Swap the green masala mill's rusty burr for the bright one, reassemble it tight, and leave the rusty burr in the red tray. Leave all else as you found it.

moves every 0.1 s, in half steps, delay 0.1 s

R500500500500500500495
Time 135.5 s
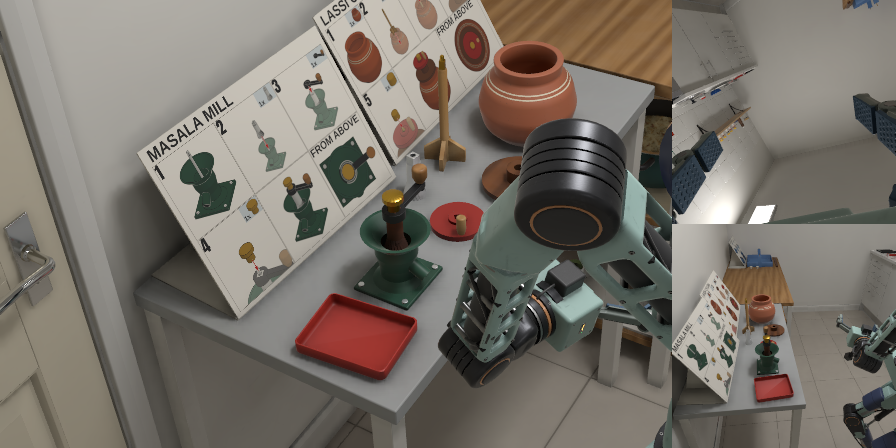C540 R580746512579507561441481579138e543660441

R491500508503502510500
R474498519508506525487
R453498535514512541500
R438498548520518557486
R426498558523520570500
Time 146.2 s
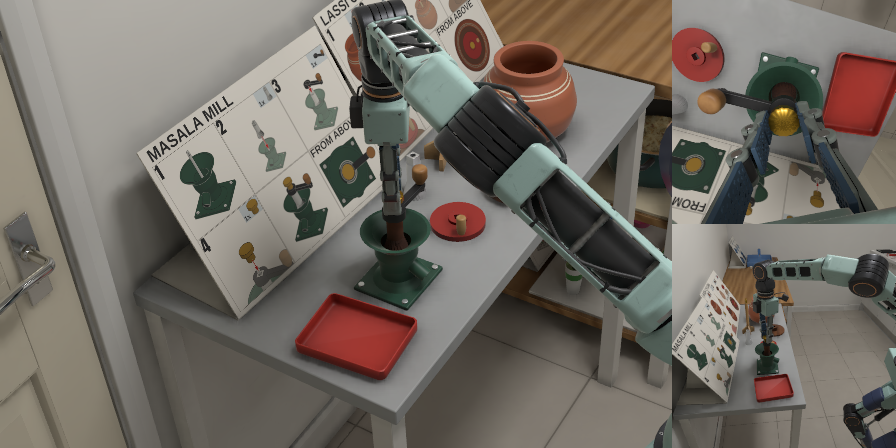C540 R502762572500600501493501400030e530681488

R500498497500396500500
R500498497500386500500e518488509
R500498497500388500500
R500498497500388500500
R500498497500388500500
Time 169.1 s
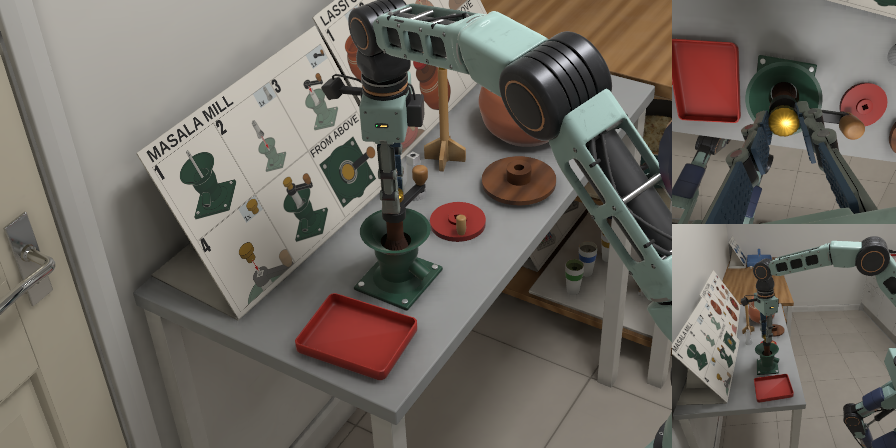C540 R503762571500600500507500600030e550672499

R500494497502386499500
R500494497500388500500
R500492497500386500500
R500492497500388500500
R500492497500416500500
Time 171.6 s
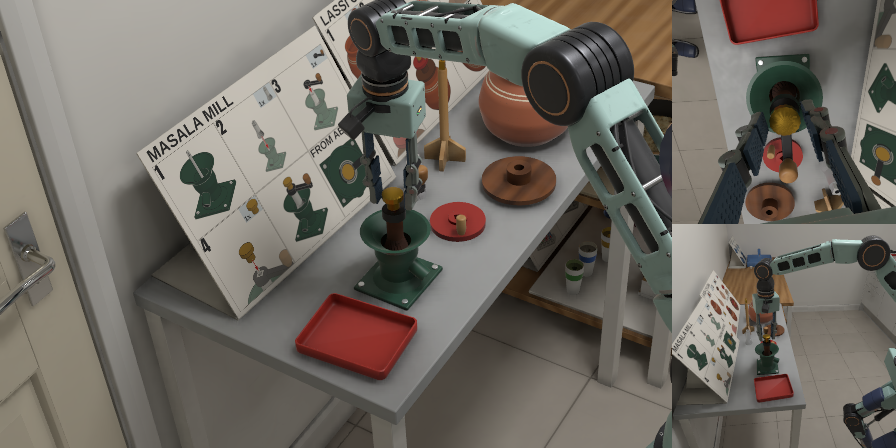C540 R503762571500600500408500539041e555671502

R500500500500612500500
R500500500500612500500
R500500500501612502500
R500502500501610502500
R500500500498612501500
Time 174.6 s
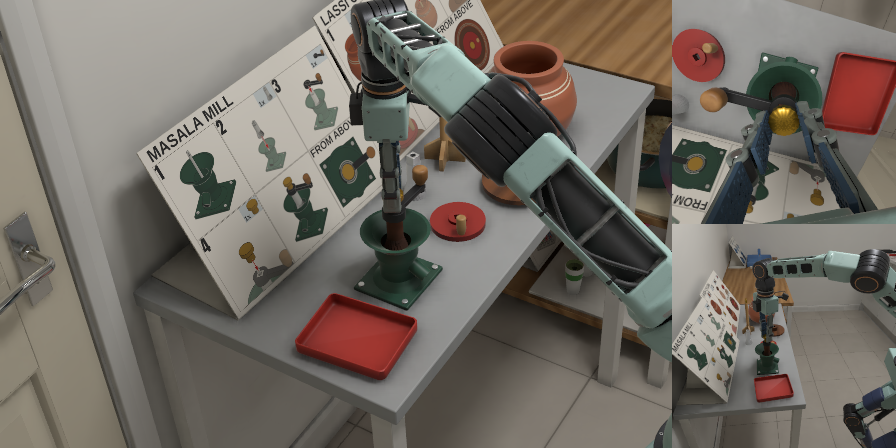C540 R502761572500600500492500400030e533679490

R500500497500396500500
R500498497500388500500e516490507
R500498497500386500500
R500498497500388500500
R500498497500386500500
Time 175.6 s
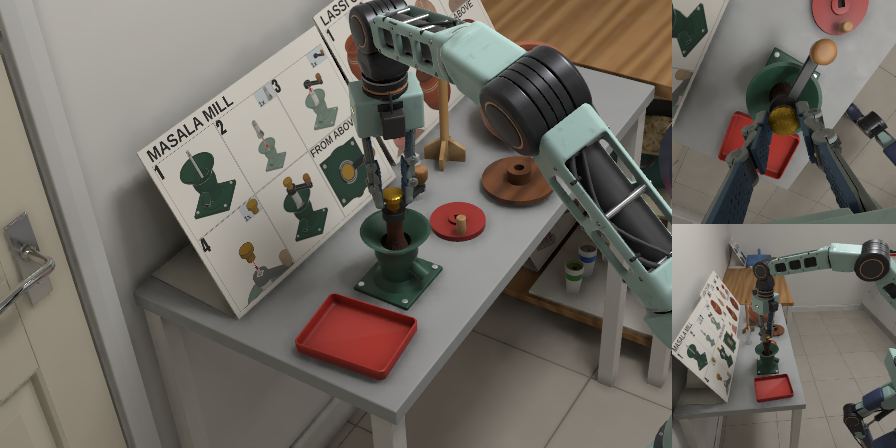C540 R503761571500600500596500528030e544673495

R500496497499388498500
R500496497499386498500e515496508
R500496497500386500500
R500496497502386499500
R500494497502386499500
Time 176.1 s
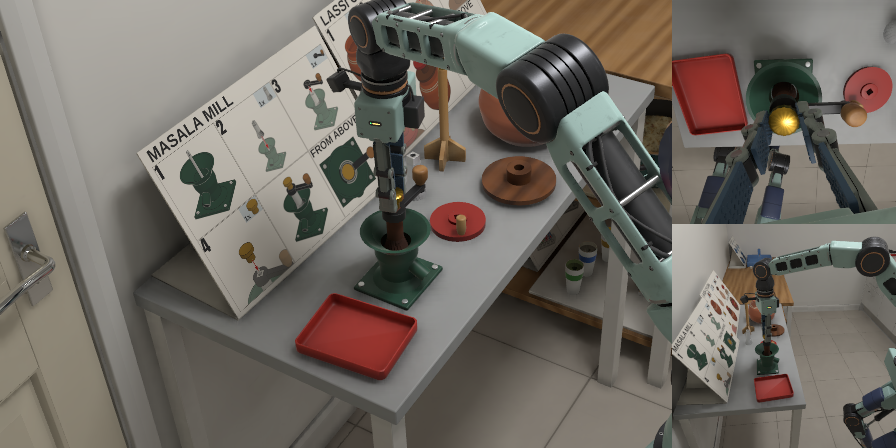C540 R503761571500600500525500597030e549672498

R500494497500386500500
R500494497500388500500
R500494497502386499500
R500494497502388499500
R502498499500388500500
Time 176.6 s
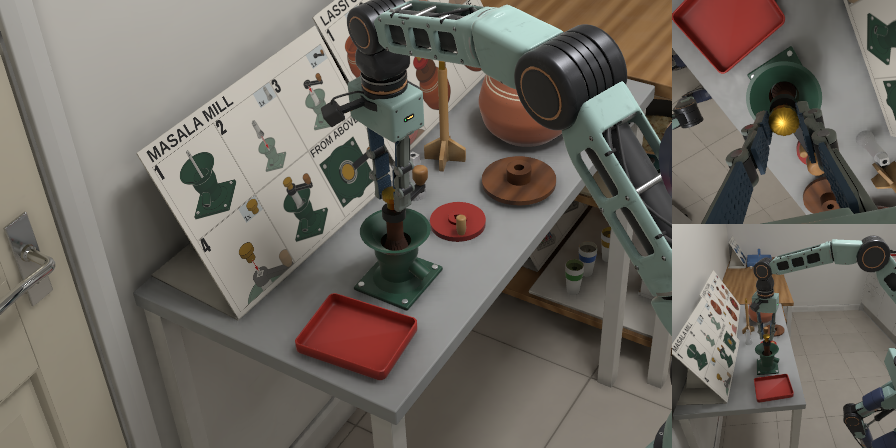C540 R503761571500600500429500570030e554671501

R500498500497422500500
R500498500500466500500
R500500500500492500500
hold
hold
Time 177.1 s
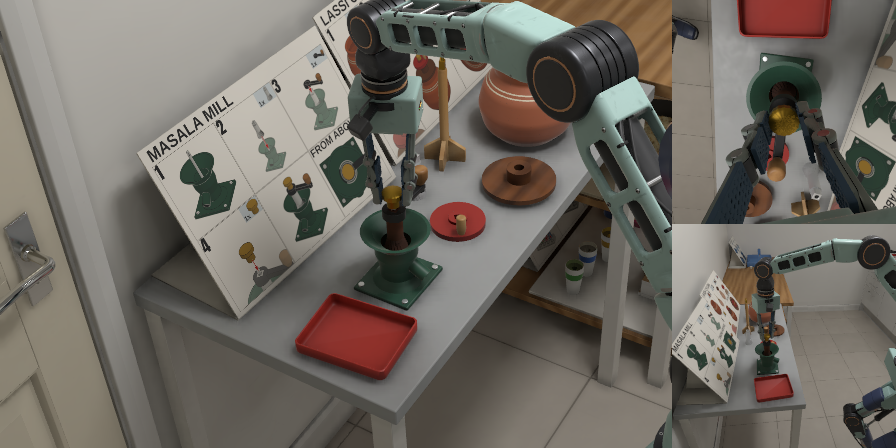C540 R503761571500600500402500521030e557671504

R500482500
R502466499500506500500
R513462497500524500500
R526474494500544500500e505480478
R535500491500562500500
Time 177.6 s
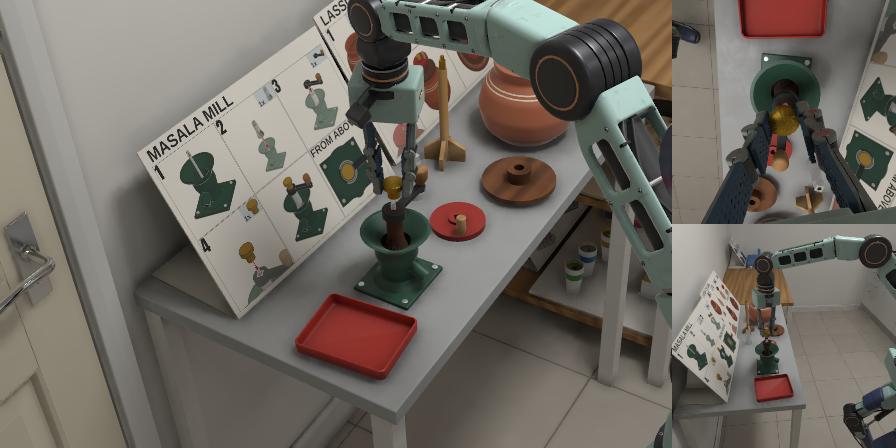C540 R504755571500600500404500528030e558669502

R539522490500574500500
R543534489499578498500
R542532488497576500500
R541532489500576500500
R542536491500578500500
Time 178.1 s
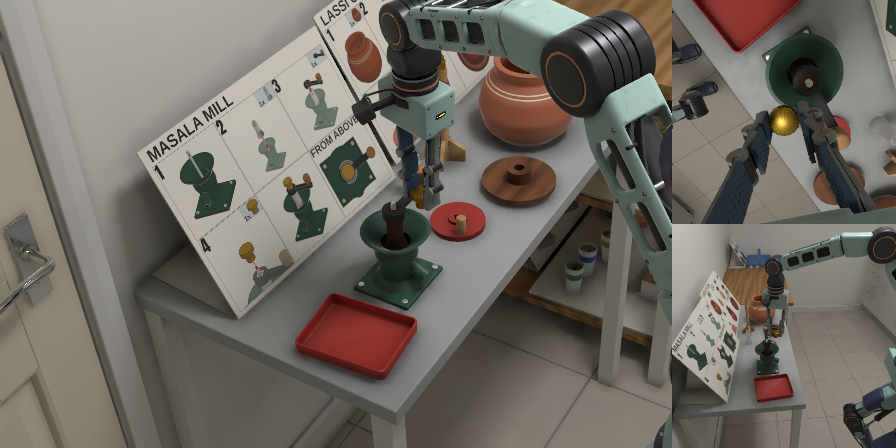C540 R513759569500600499436500577030e560664497

R543544489499578498500
R542552491499576498500
R535570491500568500500
R530588493500556500500
R519598494500536500500e476526521
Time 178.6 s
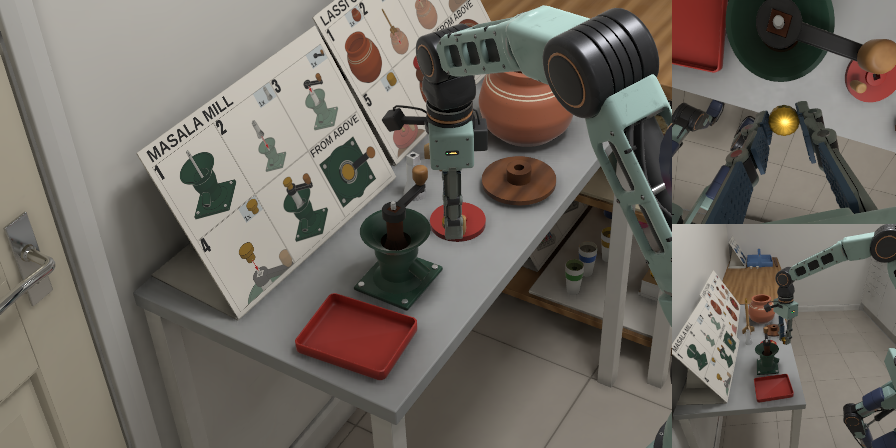C540 R525774566500600499509501600030e559663495

R509594498500518500500e474532525
R502574499e481528524
R501552502e488520520
R500534500e493514514
R499524498e495510510
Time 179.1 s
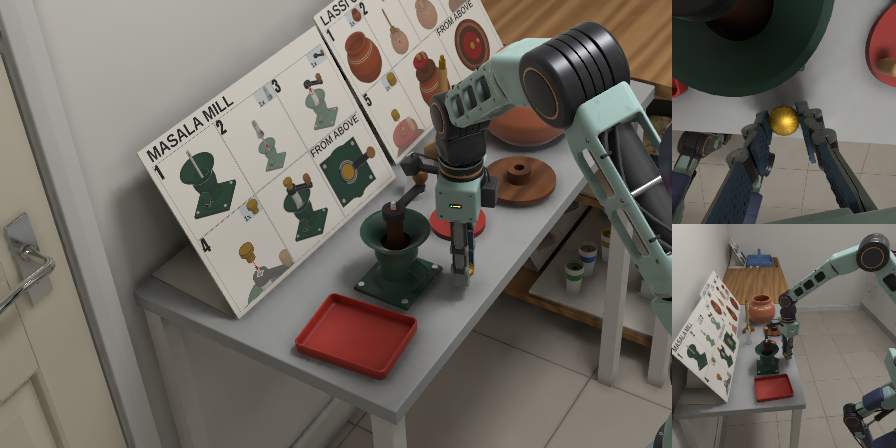C540 R528795565500600499526501596030e554671501

R499512498e497506503
Re498502501
hold
hold
R500500500
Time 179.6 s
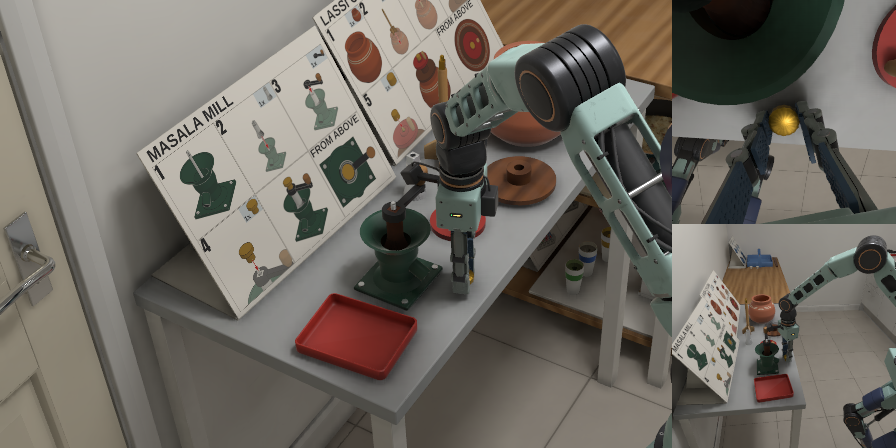C540 R528799565500600499526501596030e553672502

hold
hold
hold
R500500500500500500518
hold
hold
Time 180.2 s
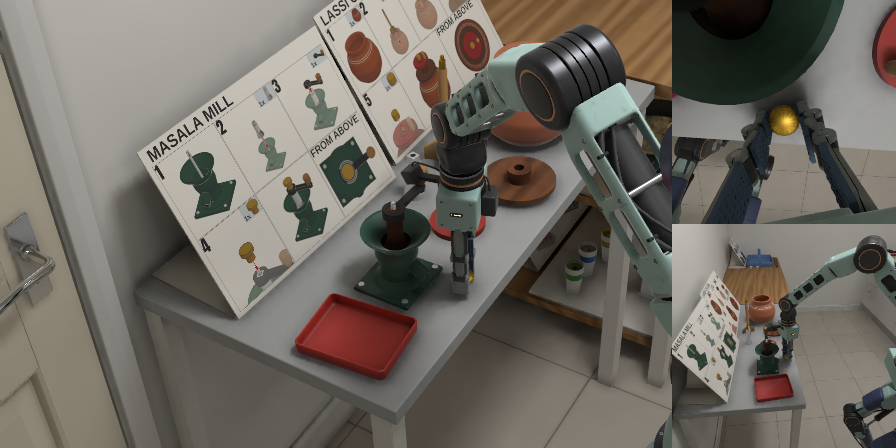C540 R528799565500600499526501597034e553672502

hold
hold
R500484500
R500464500
R500436500
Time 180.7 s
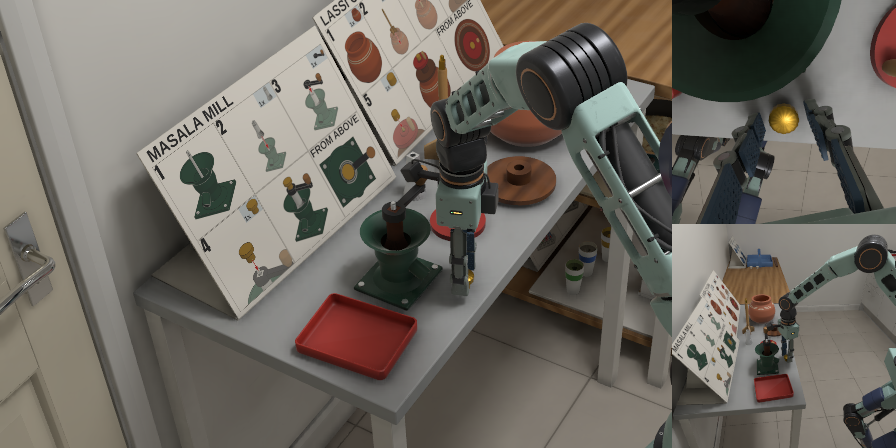C540 R528798565500600499526501597048e554671502

R500414500
R498398501500506500500
R496394501501512502500
R484404503505530503500
R470418507508552506503
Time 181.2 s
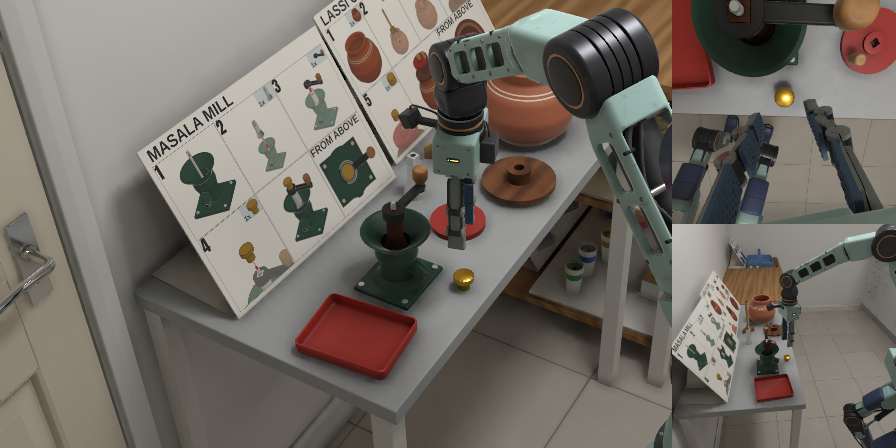C540 R528774565499600500530500595048e559662493

R460436508511566507500
R455458509511574507504
R454474510512576508500
R454482510515576508500
R454484510515578508500e458508470
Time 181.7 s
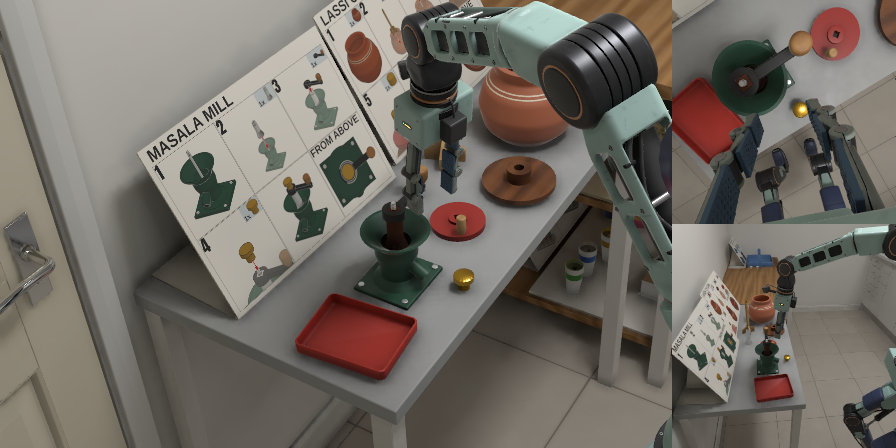C540 R516758568496599513583495555053e557659485

R455484509513578510503e450516472
R454486510512576508500e451520476
R457488511514574507500
R470502507511556504500
R481518503507532505500
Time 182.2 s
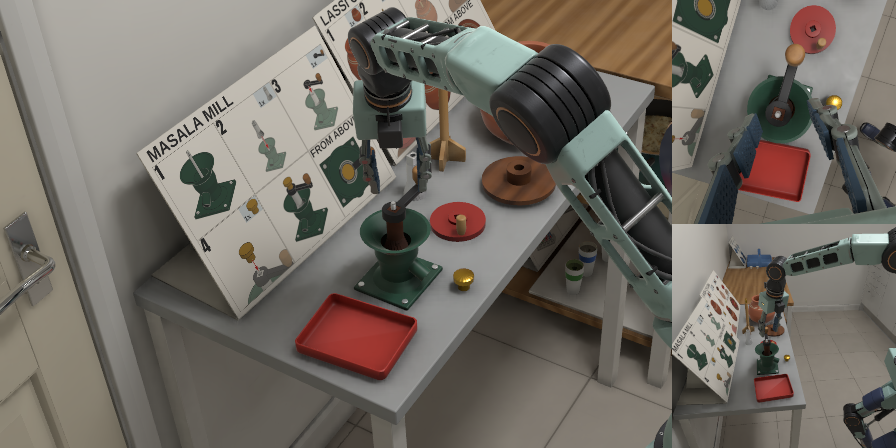C540 R504754570504596526599499489056e544663478

R494518502503514503500
hold
hold
R498522501500498503500
R500542503498498507500
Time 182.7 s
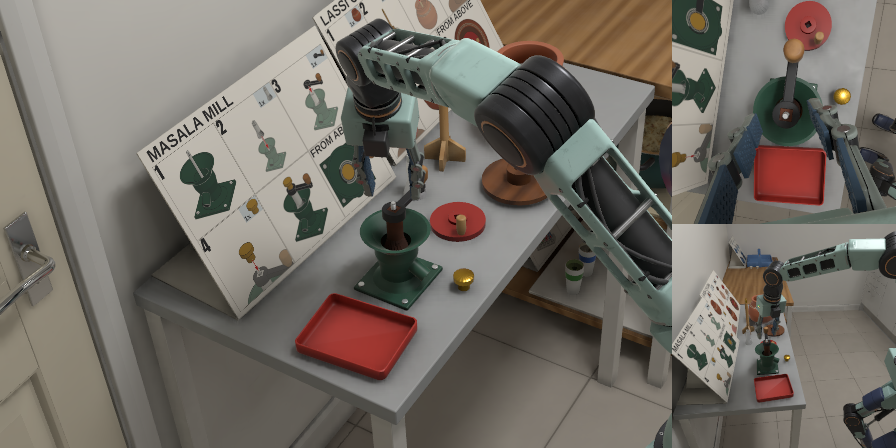C540 R502757571505596527598501479056e540666477

R501546504498498507500
R501536502
R499522498
hold
hold
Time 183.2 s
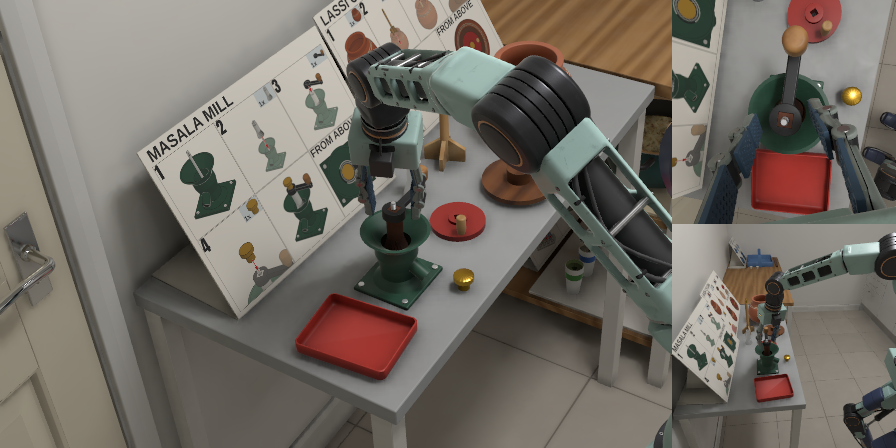C540 R503767571502596526598504480056e540667480

R501498502500500500464
hold
R500500500
hold
hold
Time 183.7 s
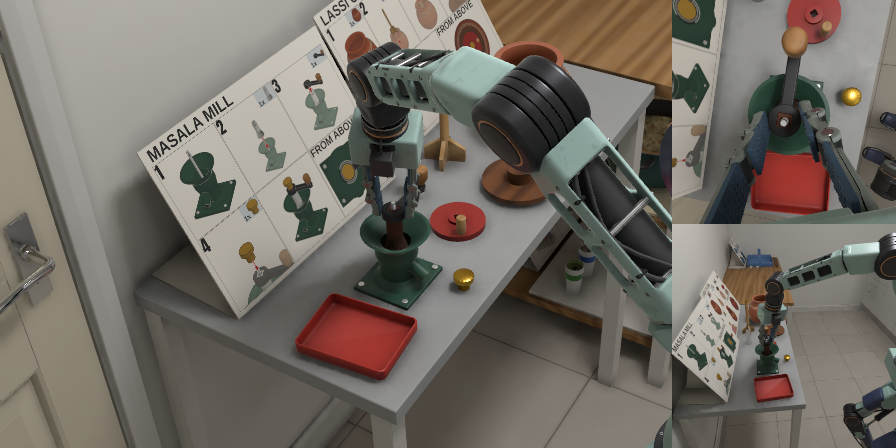C540 R503767571502596526598504480036e540667480

hold
hold
hold
R500484500
R500466500
R502452499
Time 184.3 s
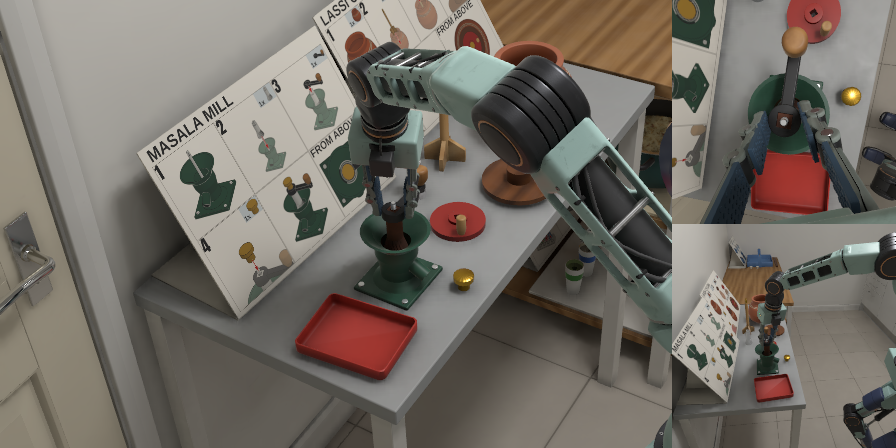C540 R503766571502596526598504480035e540667480

R508458501
R533484508502500499500
R562512518503498497500
R583534521503498497500
R589542521505500496500
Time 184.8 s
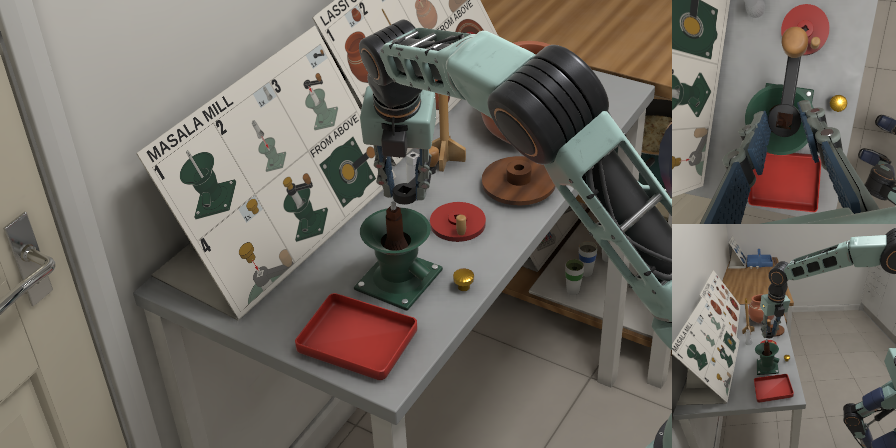C540 R507759572502596527598504480035e544663479

R585554520505500496500
R577562519505498496500
R561574513
R545584509
R529594507
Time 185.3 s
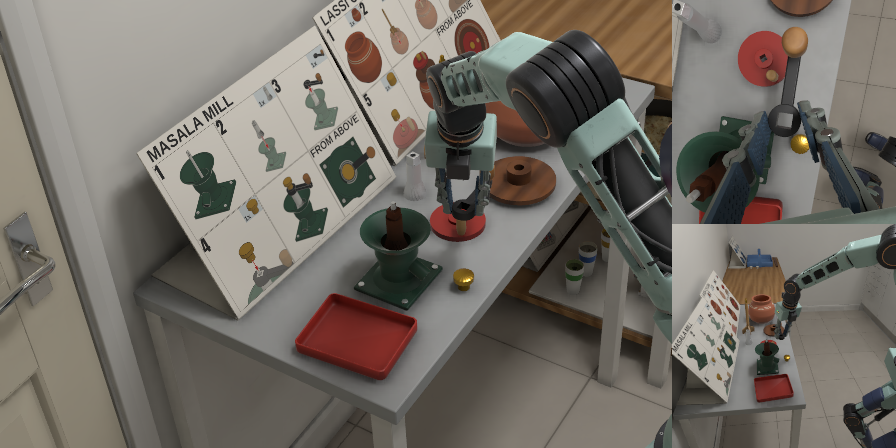C540 R531775578504595530598502482035e549663484

R513592502502500499500
R503572500
R499550498
R499532498
R500524500
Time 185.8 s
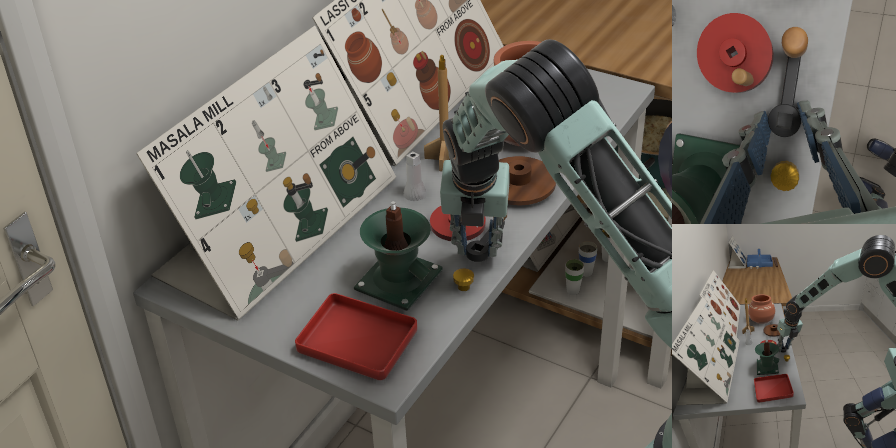C540 R535797579505595531598501482035e544671493

R500512500
hold
hold
R500500500
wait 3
R500500500500500500517
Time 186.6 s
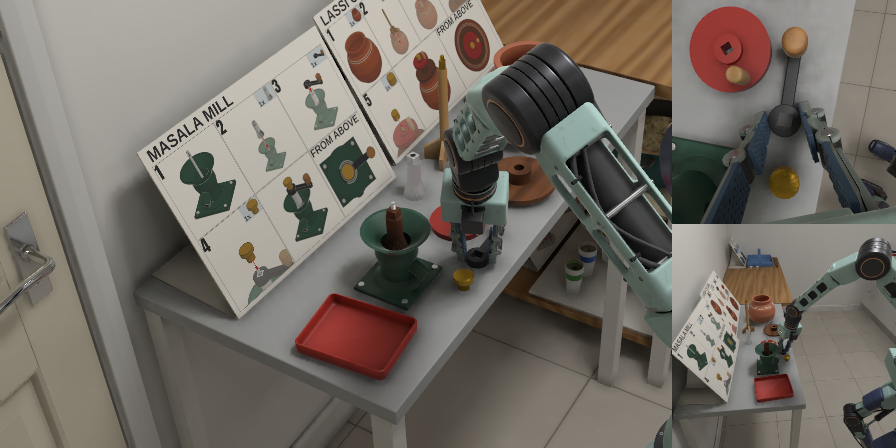C540 R535799579505595531598501481035e544672494

hold
hold
hold
R500492500
R500474500
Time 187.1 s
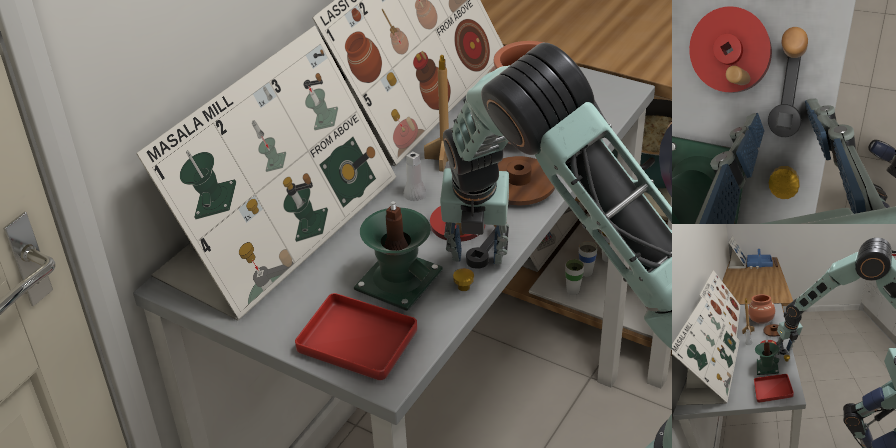C540 R535799579505595531598501481052e544672494

R502448499
R499420498500498500500
R493402498500494500500
R480398496500484500500
R465402490502470499500
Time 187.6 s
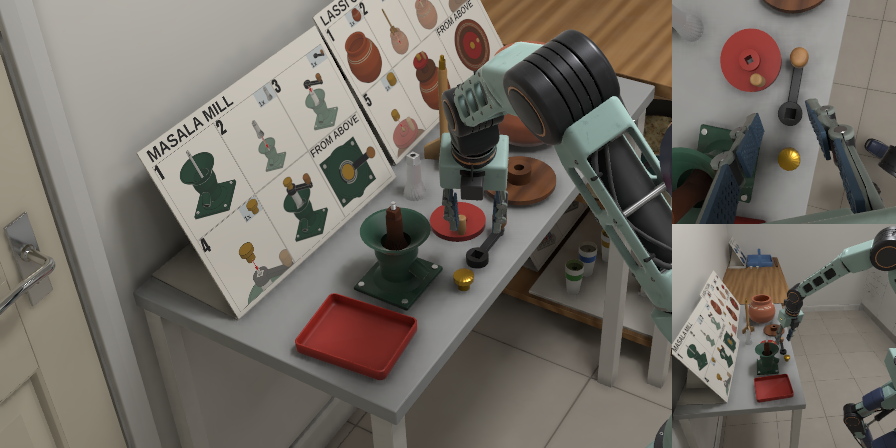C540 R534780579503595532599502485052e548665487

R443412485502454499500
R426426481502442499500
R415438480504432499500
R410450477506428500497
R412466477503430500500
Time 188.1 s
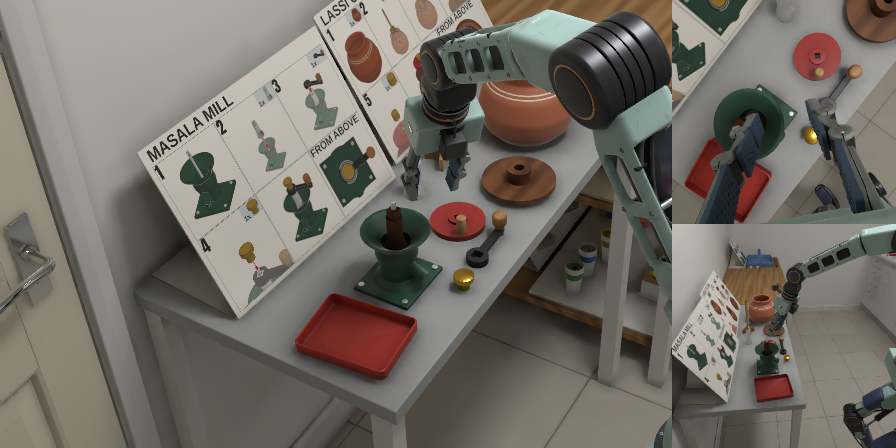C540 R516759574488594532594500535052e558656480

R428486483503444500500
R458512491501468502500
R483524496500488503500
R497518500
R500504500500500500500
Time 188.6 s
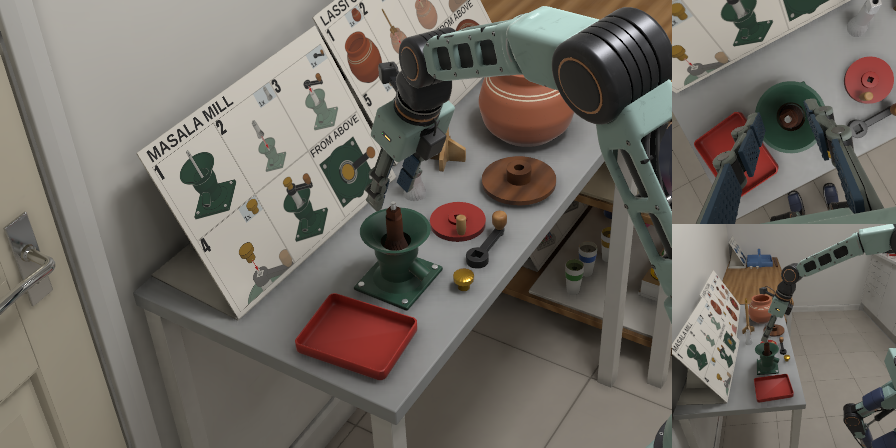C540 R503759571477594527576500565049e560657483

hold
hold
R503520500
R503540500
R503556500
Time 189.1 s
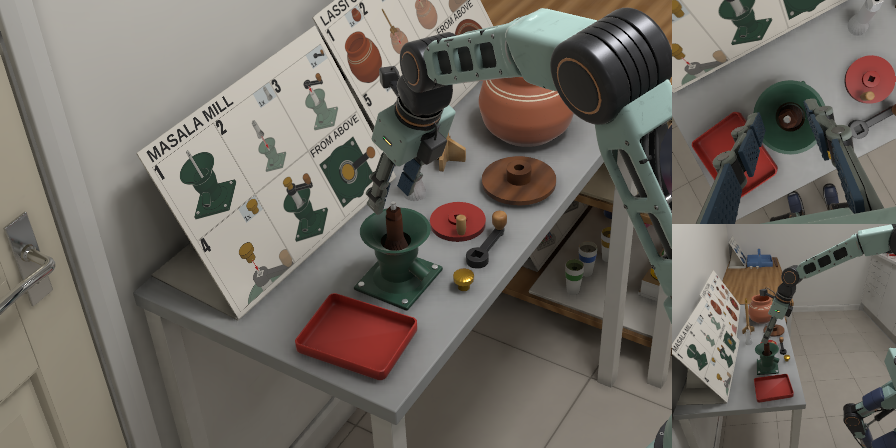C540 R503762571478594527576500565049e560657483

R500558500
R500548500
R501534502
R500518500
hold
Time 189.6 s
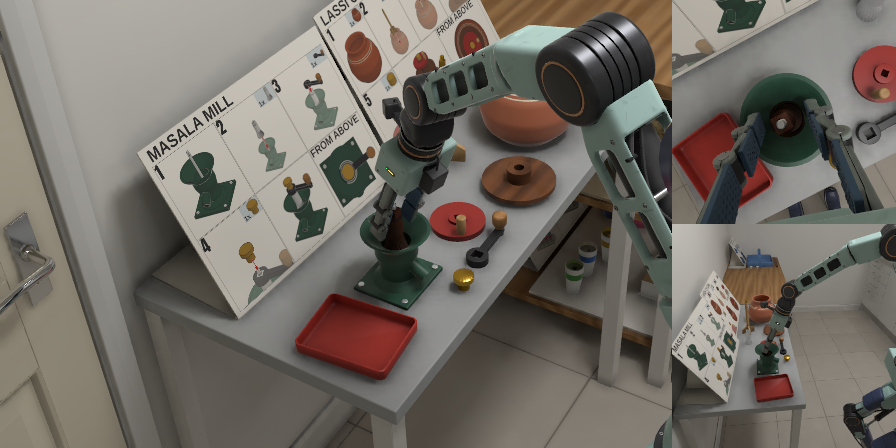C540 R504775571478594527576500565049e557660488

hold
R500500500500500500463
hold
hold
hold
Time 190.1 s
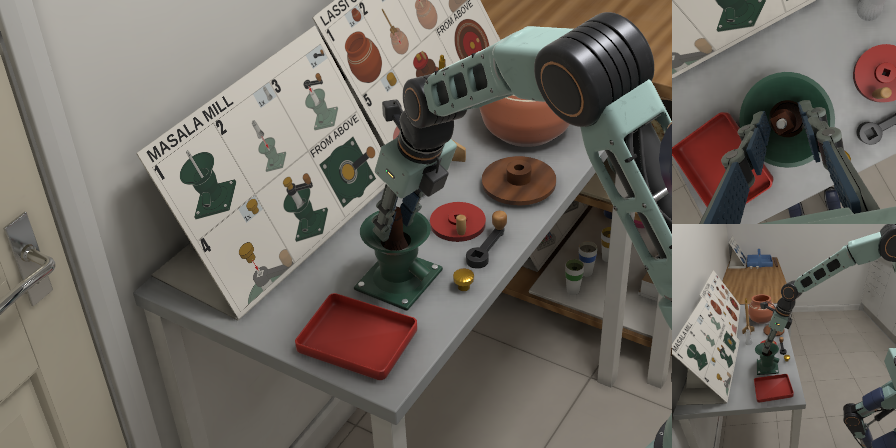C540 R503775571478594527576500565030e557661488

hold
hold
hold
hold
R500476500
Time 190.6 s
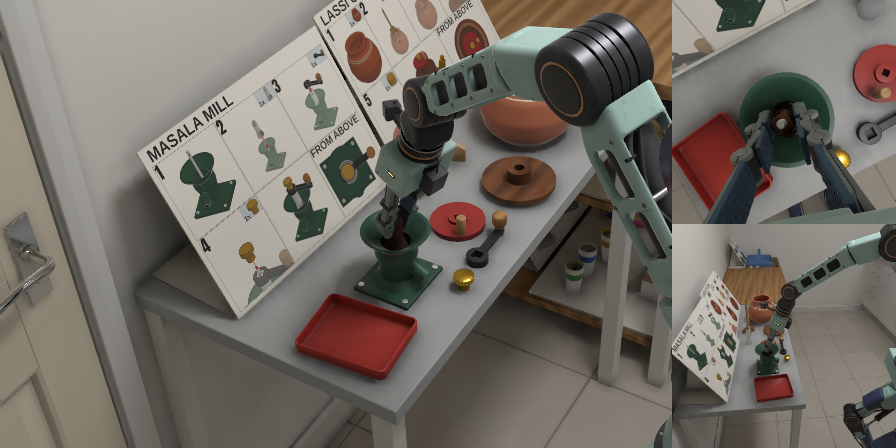C540 R503775571478594527576500565023e556661488

R500450500
R500428500
R502418499
R502414499
R499414496
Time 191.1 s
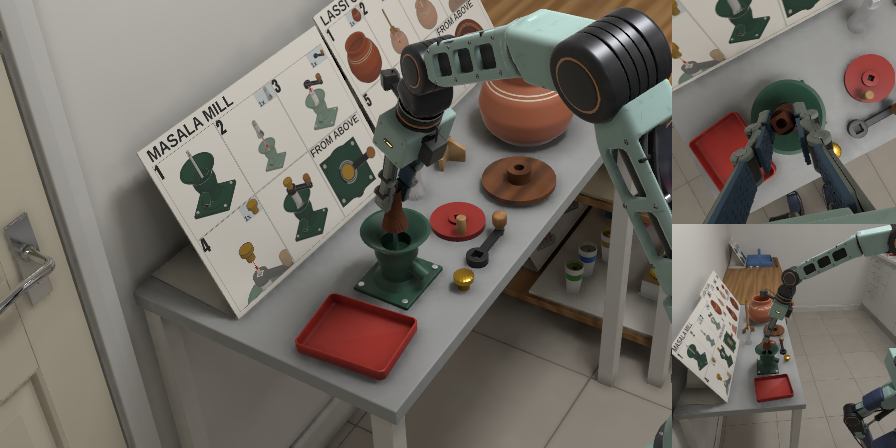C540 R503759571478594527576500565023e560657484

R491430484500498500500
R479450466500494500500
R469500448501492502500
R461550436501490502500
R459580430500488500500
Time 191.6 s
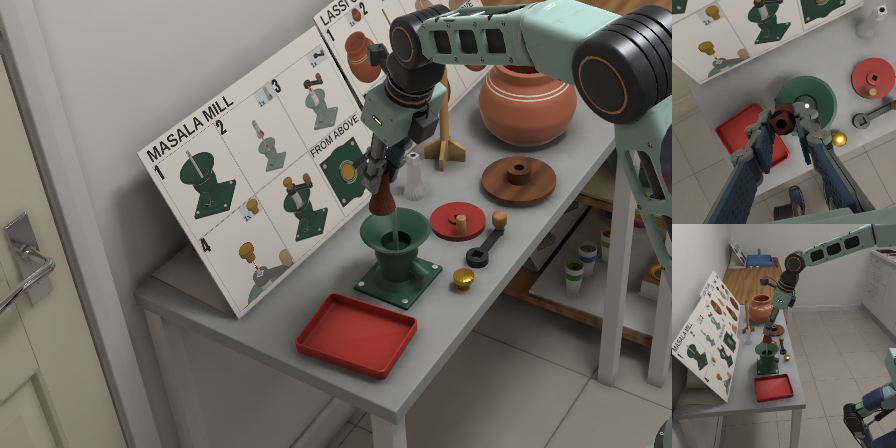C540 R498750562476593526573500568023e564653477

R460578432499488498500
R461576433497488500500
R460578432498488501500e466512494
R465584440500490500500
R474586454500494500500
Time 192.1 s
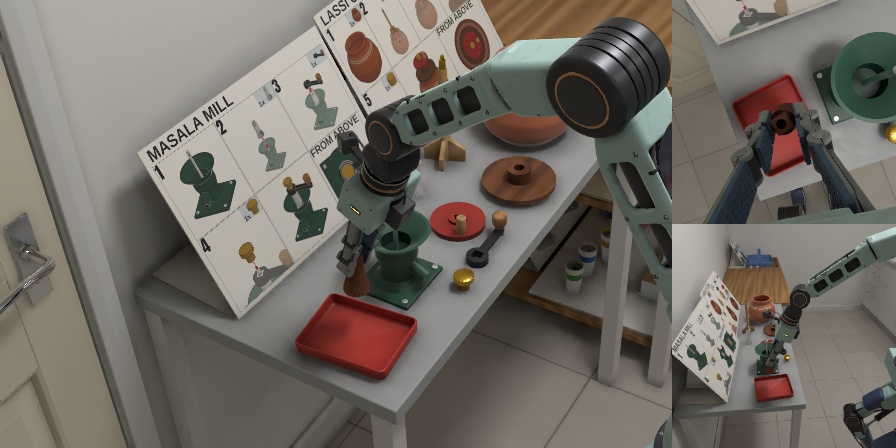C540 R487772544473594523565500576023e557655475

R486574475498496501500
R495556488
R500538497
R500526497
R500512500
